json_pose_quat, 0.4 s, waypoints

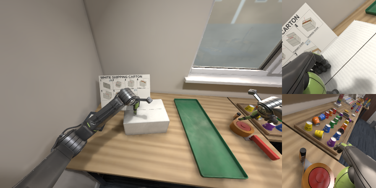R 417 -724 130, 23 -1 -97, -3 -100 0, 96, tips 15 -34 109, 21 127 110, 4 128 111, -12 128 107, -30 123 86. L 543 -15 148, 0 -1 -100, -97 23 0, 54, tips 15 -16 124, 21 -85 125, 4 -83 125, -12 -86 122, -28 -88 109. Base. Head -5 38. Camera 106 -11 617, 79 -6 -61, -8 -100 0
{"right": {"position": [0.417, -0.724, 0.130], "rotation": [0.003, 0.993, -0.013, 0.118], "gripper": 0.096, "thumb": [0.015, -0.034, 0.109], "index": [0.021, 0.127, 0.110], "middle": [0.004, 0.128, 0.111], "ring": [-0.012, 0.128, 0.107], "little": [-0.030, 0.123, 0.086]}, "left": {"position": [0.543, -0.015, 0.148], "rotation": [0.004, 0.619, -0.786, 0.004], "gripper": 0.054, "thumb": [0.015, -0.016, 0.124], "index": [0.021, -0.085, 0.125], "middle": [0.004, -0.083, 0.125], "ring": [-0.012, -0.086, 0.122], "little": [-0.028, -0.088, 0.109]}, "base": [0.000, 0.000, 0.000], "head": [-0.082, 0.659]}

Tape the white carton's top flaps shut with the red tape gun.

{"right": {"position": [0.428, -0.725, 0.065], "rotation": [0.004, 0.993, -0.032, 0.116], "thumb": [0.015, -0.035, 0.109], "index": [0.021, 0.126, 0.110]}, "left": {"position": [0.541, -0.014, 0.138], "rotation": [0.006, 0.619, -0.785, -0.001], "gripper": 0.060, "thumb": [0.015, -0.010, 0.124], "index": [0.021, -0.084, 0.125], "middle": [0.004, -0.085, 0.126]}, "head": [-0.083, 0.659]}
